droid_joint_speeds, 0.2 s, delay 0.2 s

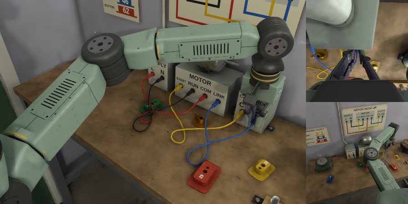R joints -33 105 87 74 82 94 121, 851 -45 64, 11 3 -99, 30 -95 0, 11. Torso joints 546. Base. Camera 332 -355 549, 42 67 -61, 83 -55 -3

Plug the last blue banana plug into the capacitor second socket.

[0.02, -0.01, 0.00, -0.05, -0.03, 0.03, 0.03, 0.75, 0.000, 0.000, 0.000, 0.00]
